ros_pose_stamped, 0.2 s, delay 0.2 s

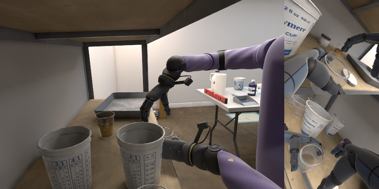R 428 -372 106, 0 -1 -100, 92 40 -1, 83, tips 17 -11 104, 26 92 106, 7 92 106. L 420 -315 42, 7 -97 -24, -100 -7 0, 80, tips 17 10 104, 26 -86 107, 7 -86 107. Camera 509 213 339, -5 -97 -25, -100 6 -4
right_pose: {position: {x: 0.4285, y: -0.3721, z: 0.1063}, orientation: {x: 0.547, y: 0.837, z: -0.005, w: 0.003}}
right_gripper: {position: 0.0826}
right_thumb: {thumb_x: 0.0166, thumb_y: -0.0110, thumb_z: 0.1041}
right_index: {index_x: 0.0263, index_y: 0.0919, index_z: 0.1065}
right_middle: {middle_x: 0.0072, middle_y: 0.0919, middle_z: 0.1065}
left_pose: {position: {x: 0.4199, y: -0.3151, z: 0.0418}, orientation: {x: 0.576, y: -0.538, z: 0.451, w: 0.419}}
left_gripper: {position: 0.0804}
left_thumb: {thumb_x: 0.0166, thumb_y: 0.0098, thumb_z: 0.1045}
left_index: {index_x: 0.0263, index_y: -0.0863, index_z: 0.1070}
left_middle: {middle_x: 0.0072, middle_y: -0.0863, middle_z: 0.1070}

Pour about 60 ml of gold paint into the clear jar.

right_pose: {position: {x: 0.4237, y: -0.3273, z: 0.1147}, orientation: {x: 0.669, y: 0.743, z: -0.002, w: 0.003}}
right_thumb: {thumb_x: 0.0167, thumb_y: -0.0115, thumb_z: 0.1040}
right_middle: {middle_x: 0.0072, middle_y: 0.0912, middle_z: 0.1065}
left_pose: {position: {x: 0.4198, y: -0.3151, z: 0.0411}, orientation: {x: 0.577, y: -0.538, z: 0.450, w: 0.419}}
left_gripper: {position: 0.0660}
left_thumb: {thumb_x: 0.0157, thumb_y: -0.0173, thumb_z: 0.1082}
left_index: {index_x: 0.0263, index_y: -0.0589, index_z: 0.1056}
left_middle: {middle_x: 0.0072, middle_y: -0.0701, middle_z: 0.1072}
